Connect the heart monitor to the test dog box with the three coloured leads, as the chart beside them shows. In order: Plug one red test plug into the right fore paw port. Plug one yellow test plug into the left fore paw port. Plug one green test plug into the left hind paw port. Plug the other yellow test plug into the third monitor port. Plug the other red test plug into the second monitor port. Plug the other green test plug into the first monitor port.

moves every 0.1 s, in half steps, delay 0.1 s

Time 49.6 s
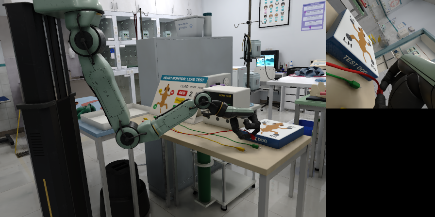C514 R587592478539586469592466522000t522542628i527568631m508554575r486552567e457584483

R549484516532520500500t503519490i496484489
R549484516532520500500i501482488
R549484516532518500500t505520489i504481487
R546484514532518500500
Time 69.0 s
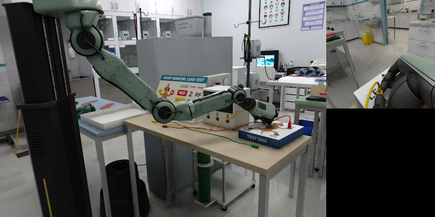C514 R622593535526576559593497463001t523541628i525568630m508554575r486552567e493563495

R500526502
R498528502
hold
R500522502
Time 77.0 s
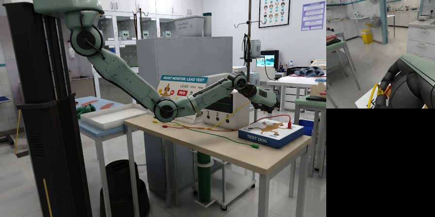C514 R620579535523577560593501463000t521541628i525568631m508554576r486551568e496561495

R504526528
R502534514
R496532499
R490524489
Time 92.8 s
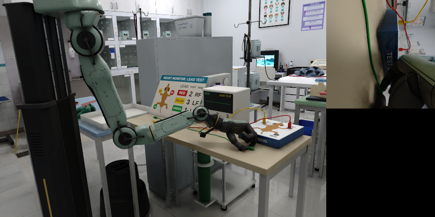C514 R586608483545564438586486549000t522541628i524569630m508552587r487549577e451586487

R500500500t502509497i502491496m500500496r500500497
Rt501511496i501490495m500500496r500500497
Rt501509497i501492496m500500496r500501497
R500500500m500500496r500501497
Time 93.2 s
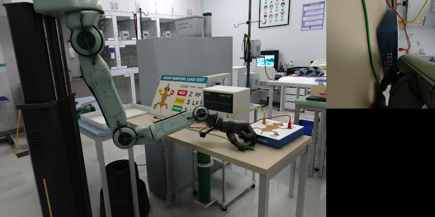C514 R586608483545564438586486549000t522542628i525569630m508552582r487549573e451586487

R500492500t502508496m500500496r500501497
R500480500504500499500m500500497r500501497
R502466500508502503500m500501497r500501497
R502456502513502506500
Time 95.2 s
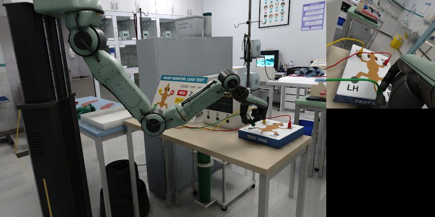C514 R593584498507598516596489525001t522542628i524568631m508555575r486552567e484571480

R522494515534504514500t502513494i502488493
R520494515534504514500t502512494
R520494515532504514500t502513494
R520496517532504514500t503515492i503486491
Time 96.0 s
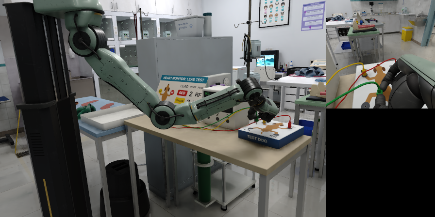C514 R601582508490579561599500517001t522542628i524569631m508555575r486552567e495562474

R499506508t502512494i502488493m500500499r500501499
Rt502508496i502491495
hold
Rm500500501r500499501
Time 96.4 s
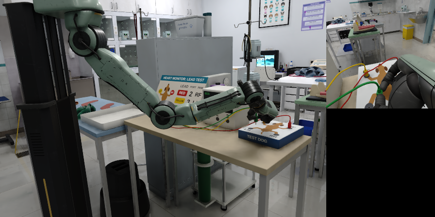C514 R600583509489576563599501517001t522541628i524568631m508555574r486553566e495562474

R498500502
R497502508
R494506515502500498500
R490512528
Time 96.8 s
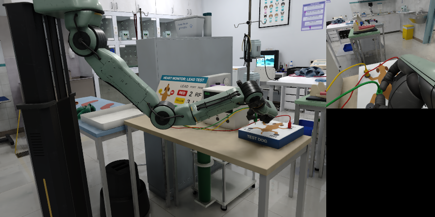C514 R600584510489576564599500517001t523541628i525568631m508555575r486552567e494563475

R487516536502500498500
R490518530
R493520521500500498500
R497520510
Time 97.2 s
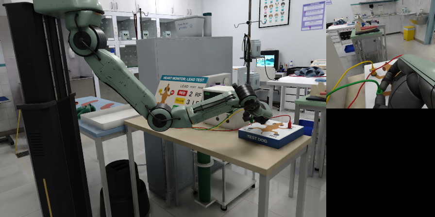C514 R598587517490576564599499517001t523541628i525568631m508555575r486552567e491566477

R498518502
R500516498
R500516498
R500512500
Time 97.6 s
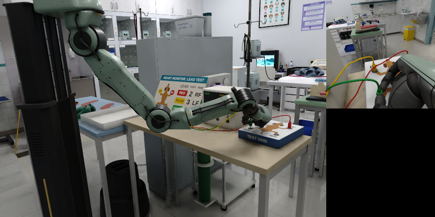C514 R598591517490576564599498517001t523541628i525568631m508555575r486552567e490567478

R500512500t501510496
R500514500t501512495i502489494
R498516502t501514493i502487492
R498516502t502516492i503485491
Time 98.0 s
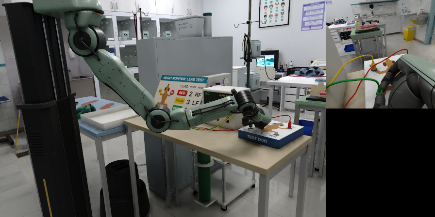C514 R598593517491576564599498516001t523541628i525568630m508555575r486552567e489567478

R498516502t502518491i504483490
R498520502t502520490i504482489
R498522502
R498524502
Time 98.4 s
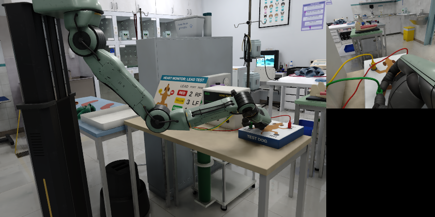C514 R598594517491576564599498516001t524541628i525568630m508555575r486552567e489567478

R499526504
R498520502
R498522502
hold
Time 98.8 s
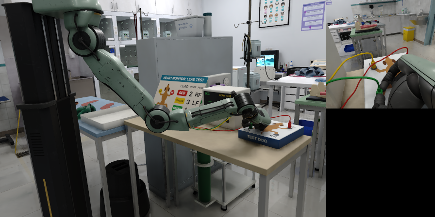C514 R598595517491576564599497516001t524541628i525568630m508555575r486552567e489567478

hold
R498516502t500510495i502490495
R498510502t500501500i500499500
R499506504t500499500i500501500
R498502502t500499500
Rt500499500i500501500
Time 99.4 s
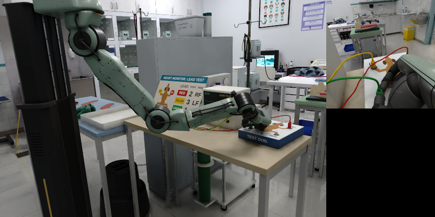C514 R598595517491576564599498516002t524540628i524569630m508555575r486552567e489567478

R500496500t500499500i500501500
R503490490t500494501i499505500m500500501r500500501
R507484477t499494500i499508500m500499506r500498506
R513476462t499496500i499506500m500497509r500497508
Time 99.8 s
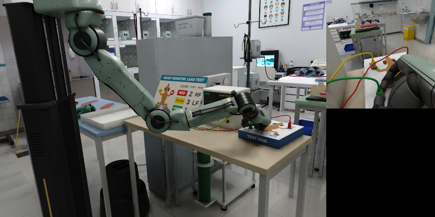C514 R598594517491576564599498516006t524538628i524571630m508555575r486552567e489567478

R516470455t499500500m500498509r500497508
R513474460t499502500m500500507r500499506
R508482471m500500505r500500504
R504490485m500500504r500500503
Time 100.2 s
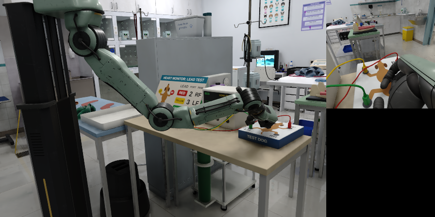C514 R601589508491576564599498516011t523535629i523577630m508552586r487548576e493564474

hold
hold
R489500510500498500500
R473500522500496500500
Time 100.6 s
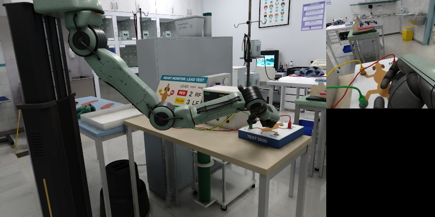C514 R601587506491576564599498517010t522536628i523577630m508552589r487548579e494563473

R451500539498492498500
R433500555498488498500
R422502565498484498500
R418502567498484498500
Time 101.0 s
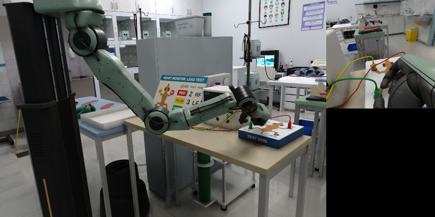C514 R591587514488577562598498522010t522536628i523577630m508552589r487548579e487569477

R417502570498484500500
R413504572498482500500
R417500572498482500500i500499500
R419500569498484500500
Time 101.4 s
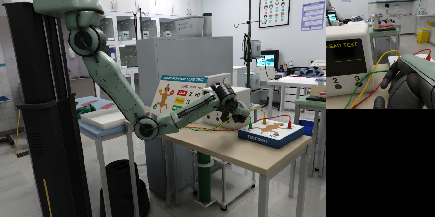C514 R573588529482579559594497533010t522536628i523577630m508552589r487548579e475577482

R418502567498484500500
R416502568498482500500t500499500
R416500568498482498500t499500500
R416500568498484498500t500501500
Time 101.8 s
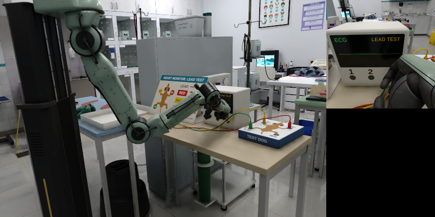C514 R554588544476581554590497544010t522536628i523577630m508552589r487548579e465581487

R416500568498484500500t500501500
R418500567498484500500
R419502569498484500500
R417502570498484498500
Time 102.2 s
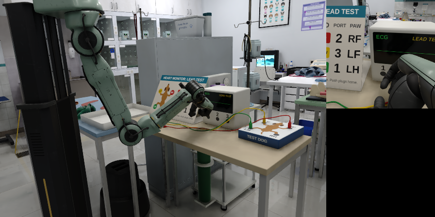C514 R535588559471582549584497554009t522536628i523577630m508552589r487548579e455585491

R416500568498484498500
R416500568498484500500
R418500567498484500500
R418502567498484498500
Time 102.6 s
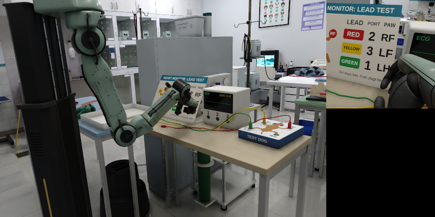C514 R516589574467584543577497564009t522536628i523577630m508552589r487548579e448586493

R422508563498486498500
R425516560500488500500
R433526553500488500500
R441532544498488500500
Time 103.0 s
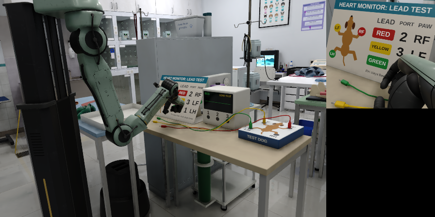C514 R499591588464585538570498572009t522536628i523577630m508552589r487548579e443587496

R462534529
R482530515500498500500
R492518503
R498506500502500500500
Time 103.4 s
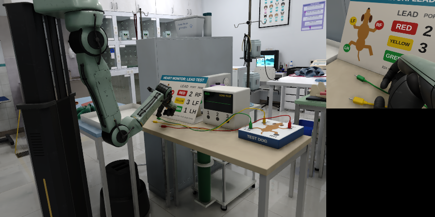C514 R490598595462586534565499576009t522536628i523577630m508552589r487548579e439588495

hold
R502500500
hold
hold
R494502503
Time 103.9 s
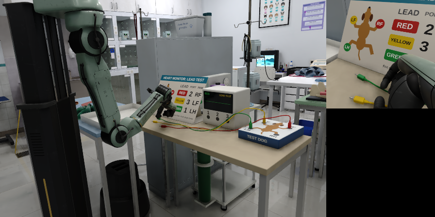C514 R489598595462586535565498576009t522536628i523577630m508552589r487548579e438588495

R485508508500502500500
R470518518500506500500
R461526525500508500500
R463530523500508500500
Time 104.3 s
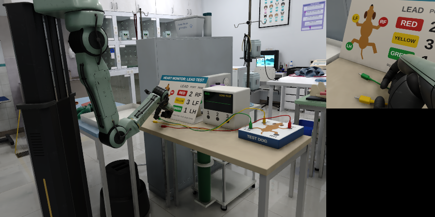C514 R485601598463586536567498574009t522536628i523577630m508552589r487548579e436588494

R472530518
R485528508500502500500
R496524503i500498500
R500516500t500504500i501495500
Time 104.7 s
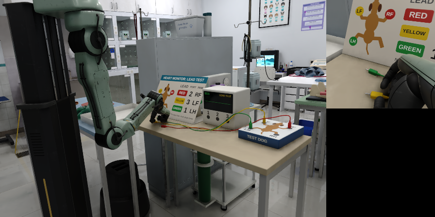C514 R480608601464586537570499572009t522536628i523577630m508552589r487548579e433589491

R500508500
R500504500i501495500
Ri500495500
Rt500501500i500495500
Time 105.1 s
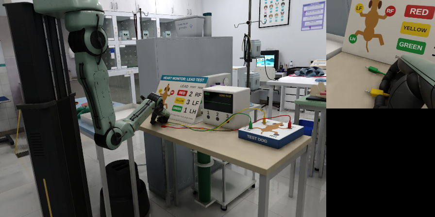C514 R480610601464586537570499572003t522540629i524571631m508552589r487548579e432589491

Rt500499500i499500500
Rt501507497i502493496m500500498r500500499
Rt502515493i503485492m500500496r500500497
Rt502521489i504480488r500500496
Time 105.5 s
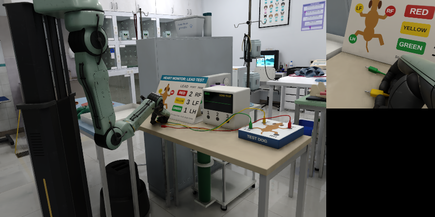C514 R480609601464586537570499572000t522541628i525569630m508552588r487548579e432589491

Rm500500496
Rt503521489i504480488m500500496r500500497
Rm500500496r500500497
R500498500m500500496r500500497
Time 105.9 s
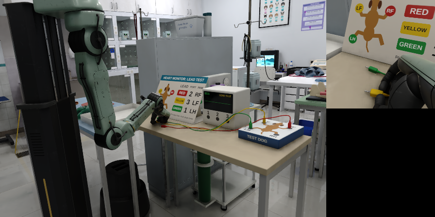C514 R480609601464586537570499572000t522541629i525568631m508552582r487548574e432589491

R500490500500502500500i504480487m500500496r500501497
R502480498m500500496r500501497
R507470493500506500500
R516464486500514500500m500501497r500501497
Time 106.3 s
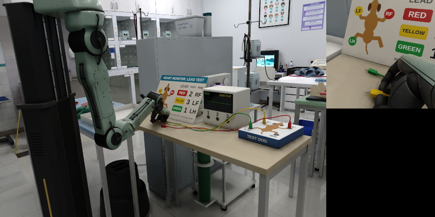C514 R480606601464586537571499571000t522541629i525568631m508552578r487549571e432589491

R525466476500520500500
R536474469500524500500
R547484459500530500500m500501499r500502499
R552492455500534500500
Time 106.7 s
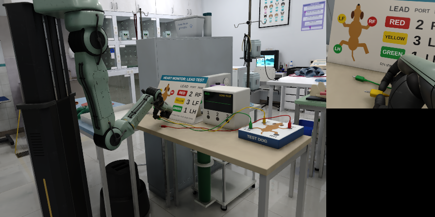C514 R487600595471585543581498558000t522541629i525568631m508553576r487550568e432589490

R556498452500538500500
R560500450500538498500
R560500450498538498500
R558500450498538500500
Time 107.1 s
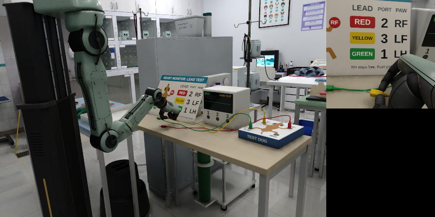C514 R501599585484585550594498533001t522541629i525568631m508554575r487552568e429589486

R558500450500540498500
R560500450500540498500
R560500452498538500500
R560500452498538500500
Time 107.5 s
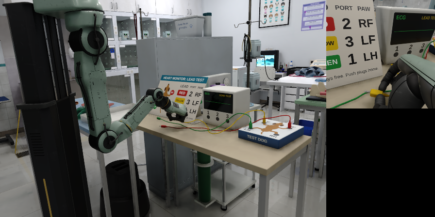C514 R514599573499585552600499504001t522541629i525568631m508554575r487552568e428589484

R560500452498540498500
R558500452498540498500
R558500452500538498500
R560500454500538498500
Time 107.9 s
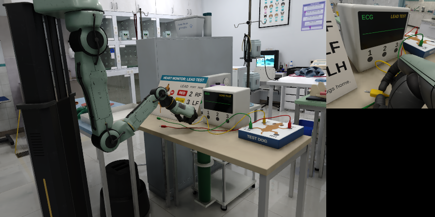C514 R528599563514585550597499475001t522541629i525568631m508554575r487552568e430589486

R560500454498540500500
R560500454498540500500
R560500454498540500500
R560498454498540498500
